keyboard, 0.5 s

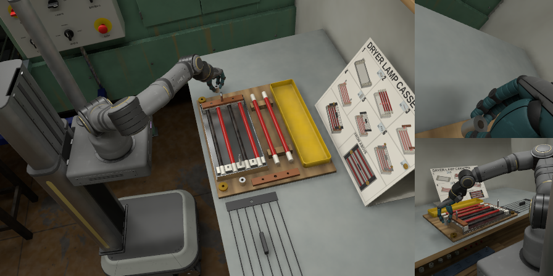R -94 938 989, -1 100 0, 68 1 73, 13, tips 12 26 104, 20 52 105, 6 52 105. Base. Camera 1009, -11 78 62, 99 13 0

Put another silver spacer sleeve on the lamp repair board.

> a1 f21 q3 x13
